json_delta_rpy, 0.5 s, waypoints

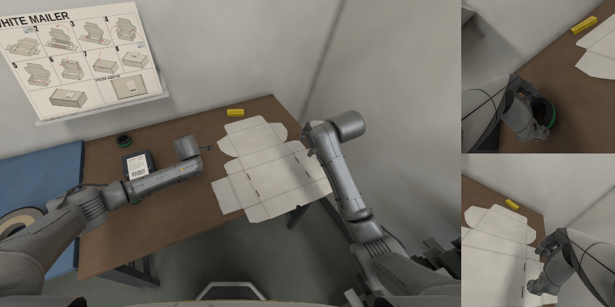R 630 -291 194, 0 0 -100, 100 0 0, 59, tips 13 14 134, 25 88 135, 6 89 135, -11 89 131. L 686 177 41, 0 0 -100, -93 -37 0, 59, tips 13 -14 134, 26 -88 135, 6 -90 135, -12 -83 131. Base. Head 0 52. Camera 132 -1 779, 62 0 -79, 0 -100 0

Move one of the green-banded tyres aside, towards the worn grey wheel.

{"right": {"position": {"x": -0.5, "y": 0.1, "z": 0.4}, "rotation": {"roll": 0.0, "pitch": -0.1, "yaw": 0.0}, "thumb": {"thumb_x": -0.2, "thumb_y": -0.3, "thumb_z": 0.0}, "index": {"index_x": 0.0, "index_y": -0.3, "index_z": 0.0}, "middle": {"middle_x": 0.0, "middle_y": -0.5, "middle_z": -0.1}, "ring": {"ring_x": 0.0, "ring_y": -0.4, "ring_z": 0.0}}, "left": {"position": {"x": -100.9, "y": 41.2, "z": 45.6}, "rotation": {"roll": 0.1, "pitch": 0.1, "yaw": 0.0}, "grip": 0.43, "thumb": {"thumb_x": 0.9, "thumb_y": -28.6, "thumb_z": -5.8}, "index": {"index_x": -1.5, "index_y": 16.9, "index_z": -2.1}, "middle": {"middle_x": 0.0, "middle_y": 10.0, "middle_z": -2.0}, "ring": {"ring_x": 0.0, "ring_y": 3.2, "ring_z": 0.0}}, "head": {"pan": -0.1, "tilt": 0.0}}
